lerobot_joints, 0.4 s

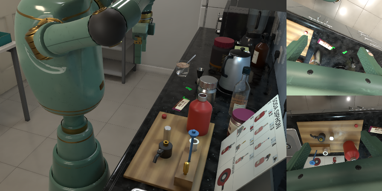R joints 116 35 -87 120 -103 116 -132, 330 -115 363, 0 0 -100, 0 100 0, 110. L joints 135 51 -98 129 -91 113 -140, 288 190 396, 0 0 -100, 0 100 0, 110. Torso joints 447. Base. Camera 465 -1059 740, -11 86 -50, 99 15 4
{"right_j1.pos": 116.4, "right_j2.pos": 35.2, "right_j3.pos": -87.1, "right_j4.pos": 120.3, "right_j5.pos": -103.4, "right_j6.pos": 115.6, "right_j7.pos": -132.0, "right_grip.pos": 100, "left_j1.pos": 135.4, "left_j2.pos": 51.0, "left_j3.pos": -98.5, "left_j4.pos": 129.4, "left_j5.pos": -90.9, "left_j6.pos": 113.1, "left_j7.pos": -139.7, "left_grip.pos": 100, "t1.pos": 447.2, "forward.pos": 0.0, "left.pos": 0.0, "turn_left.pos": 0.0}

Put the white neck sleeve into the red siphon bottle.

{"right_j1.pos": 115.3, "right_j2.pos": 36.1, "right_j3.pos": -88.4, "right_j4.pos": 119.7, "right_j5.pos": -104.8, "right_j6.pos": 114.8, "right_j7.pos": -131.4, "right_grip.pos": 64, "left_j1.pos": 133.6, "left_j2.pos": 50.5, "left_j3.pos": -98.5, "left_j4.pos": 130.0, "left_j5.pos": -92.4, "left_j6.pos": 110.2, "left_j7.pos": -138.4, "left_grip.pos": 100, "t1.pos": 447.1, "forward.pos": 0.1, "left.pos": 0.1, "turn_left.pos": 0.0}
